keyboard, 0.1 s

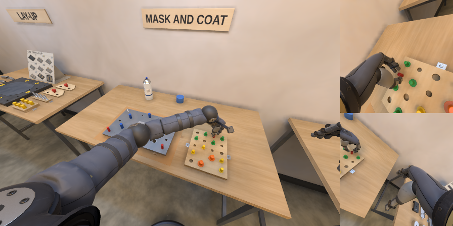R 478 317 193, 0 100 0, 31 0 95, 96, tips 15 -12 123, 21 106 124, 4 106 125, -13 107 122, -28 104 102. L 262 536 431, 0 100 -1, -80 0 -60, 19, tips 15 -29 124, 24 -64 126, 6 -64 126, -10 -40 66, -21 -40 60. Base. Head 18 41. Camera 594, 0 66 75, 100 0 0

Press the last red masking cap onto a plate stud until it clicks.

L> f5
